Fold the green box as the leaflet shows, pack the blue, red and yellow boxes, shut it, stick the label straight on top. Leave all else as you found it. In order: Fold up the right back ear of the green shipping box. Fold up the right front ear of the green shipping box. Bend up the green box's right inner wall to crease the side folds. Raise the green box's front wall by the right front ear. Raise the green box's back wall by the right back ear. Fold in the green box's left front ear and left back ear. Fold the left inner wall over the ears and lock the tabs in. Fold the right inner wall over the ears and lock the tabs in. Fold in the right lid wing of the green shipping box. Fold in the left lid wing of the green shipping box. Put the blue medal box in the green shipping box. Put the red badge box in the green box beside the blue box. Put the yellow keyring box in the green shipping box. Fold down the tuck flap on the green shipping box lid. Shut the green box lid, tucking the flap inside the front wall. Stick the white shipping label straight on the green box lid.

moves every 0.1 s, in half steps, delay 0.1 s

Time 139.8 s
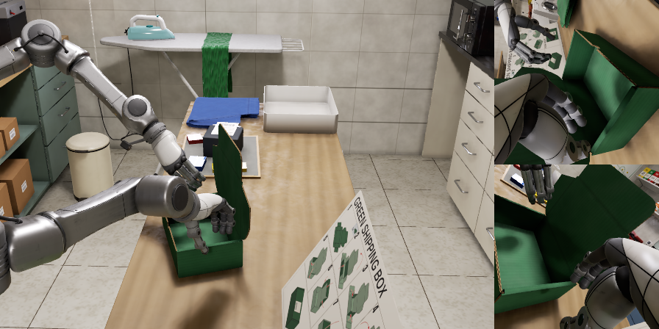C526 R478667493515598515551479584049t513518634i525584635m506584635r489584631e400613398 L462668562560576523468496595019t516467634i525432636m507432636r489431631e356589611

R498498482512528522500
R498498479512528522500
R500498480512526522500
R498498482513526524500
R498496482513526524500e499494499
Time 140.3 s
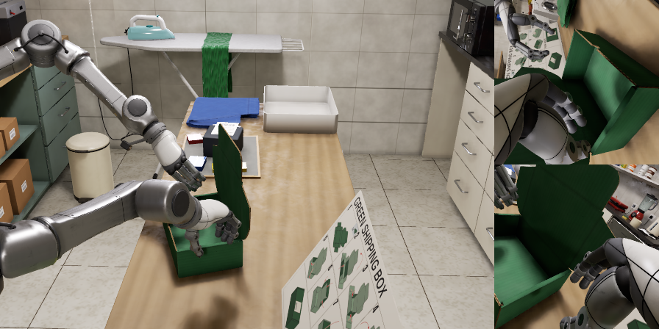C526 R478667488499597525574484566049t513518634i525584635m506584635r489584631e399613394 L462668562560576523468496595019t516467634i525432636m507432636r489431631e356589611

R498496482512526522500e499492499
R498496482512526522500e498502496
R498496482512526522500e498502496
R498498479512526522500e498500496
R498498479510526524500e498504496
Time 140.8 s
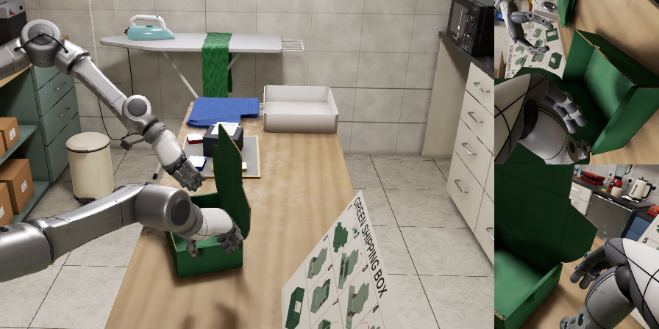C526 R478666484486591538589495544049t513518634i525584635m506584635r489584631e397611391 L462669562560576523468496595019t516467634i525432636m507432636r489431631e356589611

R498498482510524521500e498506496
R498498490507516513500
hold
hold
hold
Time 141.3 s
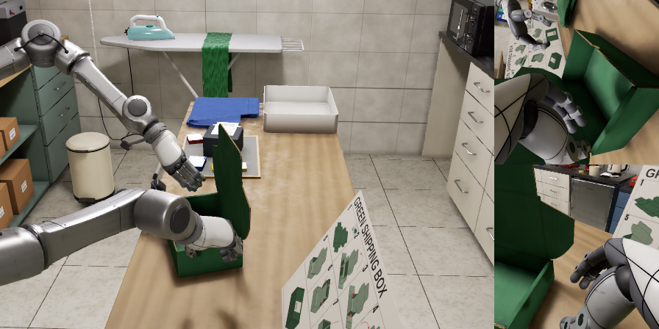C526 R478666481481586547595504531049t513518634i525584635m506584635r489584631e396612390 L462669562560576523468496595019t516467634i525432636m507432636r489431631e356589611

hold
R496496502
R493494502 L496498502
hold
hold
hold
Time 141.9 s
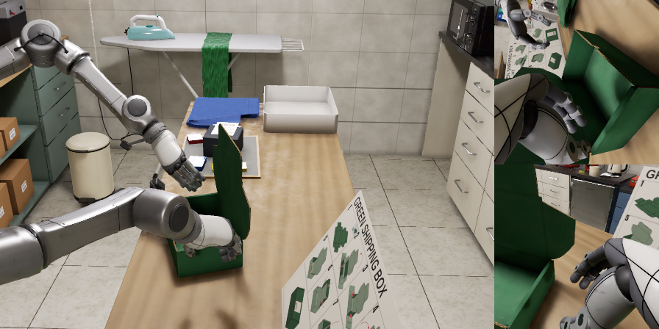C526 R477666481481586547595504531049t513518634i525584635m506584635r489584631e396611390 L462669562560576523468496595019t516467634i525432636m507432636r489431631e356589611

L497498500
L500494494496496499500
L507484481484488499500
L516472463469474501500
L524460446451458505500
L525454436435444510500e518524490
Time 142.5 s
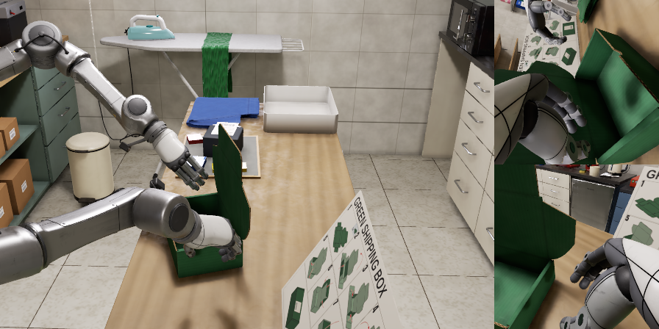C526 R477666481481586547595504531049t513518634i525584635m506584635r489584631e396611390 L465664554555582517451515586019t516467634i525432636m507432636r489431631e357590609

L521456434425434515500e520532491
L513466440421426525500e521536490
L500478445420424535500e522538488
L482498450426426543500e520534488
L468510453436432547500e520534488
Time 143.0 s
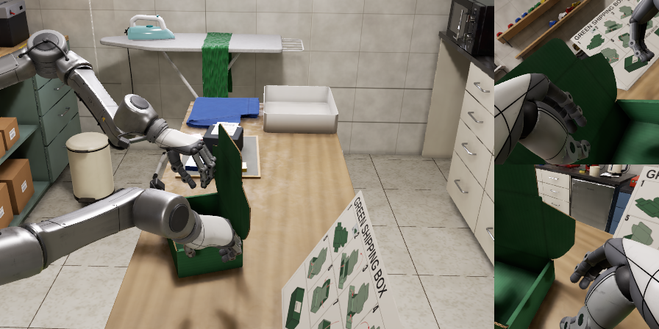C526 R477666481481586547595504531049t513518634i525584635m506584635r489584631e396612390 L466657537529594482407532516019t516467634i525432636m507432636r489431631e362597607

L456518456447440547500e518530487
L454520462461454543500e515522487
L458516471474468533500e512514487
L471508484485482522500e508508491
L484504493
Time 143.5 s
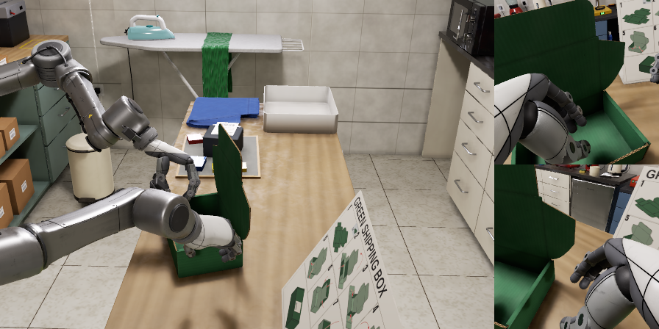C526 R477666481481586547595504531049t513518634i525584635m506584635r489584631e396612390 L456662527508591458404496474019t516467634i525432636m507432636r489431631e364602605

L496498499500498503500
hold
L497498503500500500500
R500498503 L500502500
R519500507 L527518492
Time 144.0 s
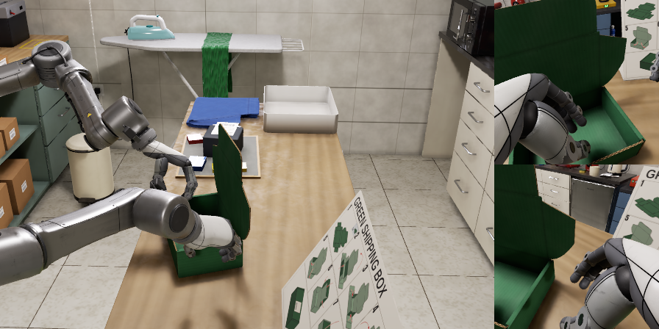C526 R477666481481586547595504531049t513518634i525584635m506584635r489584631e396612390 L456662527507591458404495473019t516467634i525432636m507432636r489431631e364602605

R543500507 L558540483
R557502507 L565568490
R558502508500500500500 L551588502e529566464
R553502514 L530596509e519574477
R550498520 L514596508e515572481
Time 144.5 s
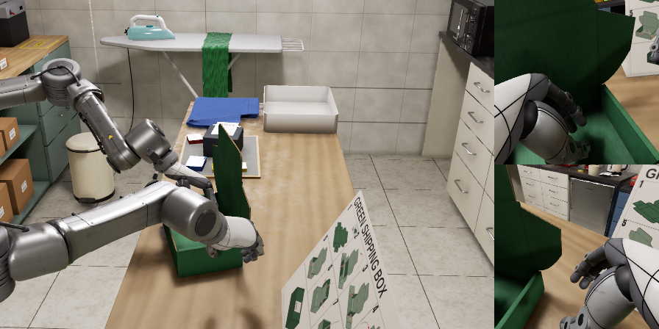C526 R491667483480586547595505532049t513518634i525584635m506584635r489584631e402616402 L469680525506591458404494473019t516467634i525432636m507432636r489431631e372615595

R549500527e520516549 L504578504e508560486
R546502533e528520590 L500552503e504546490
R529500545e522514584 L499528501e501528493
R506500555 L497518500500500497500e501516493
R486500556 L494520500r500498501
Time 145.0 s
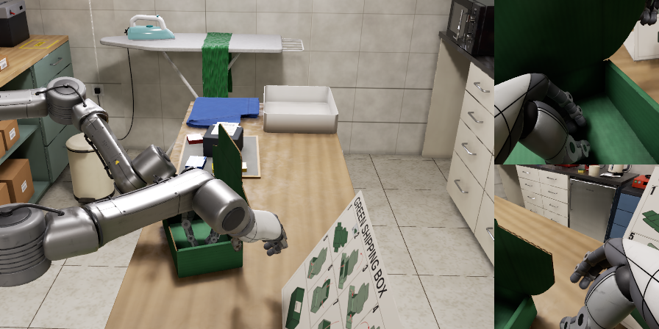C526 R501668493480586547595504532049t513518634i525584635m506584635r489585631e408618419 L471693526508591458404496473019t516467634i525432636m507432636r489433630e373624594

R477500553 L494524500r499497502
R473502532 Lr499496502
R472500509
R473500494 Lr498495503
R476498494
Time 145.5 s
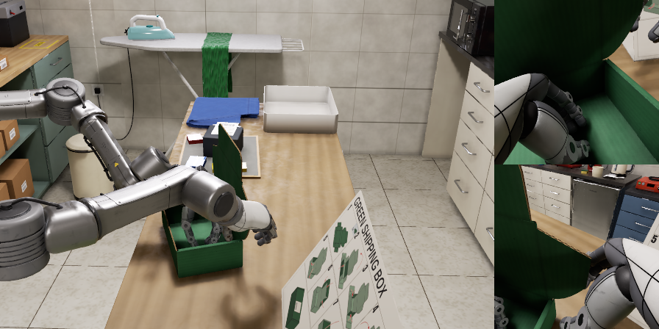C526 R495668499481587547595504531049t513518634i525584635m506584635r489585631e407617416 L471693526509591459404497473019t516467634i525432636m507432636r489434629e373625593

R476498494500502497500 Lm500499500r498495504
R472500492503504494500 Lr498494504
R466500492504504493500
R462500494503504491500e488488464 Lr498493505
R459496500503504491500e485488464 L493522502r498492505
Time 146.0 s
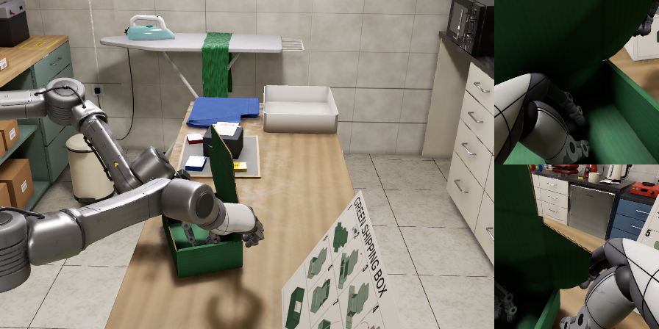C526 R487668497488587548596498528051t513518634i525587636m506584635r489585631e404614405 L471693525509591459404498473019t516467634i525432636m507431636r489434629e373625593

R459490505503506491500i500495500
R458488512503508489500i500493500 Lr498490506
R457490517502508483500i500492500 Lr498489506
R458490527501508479500i500491499 Lr498488506
R464492532499510475500i500492499 Lr498487505
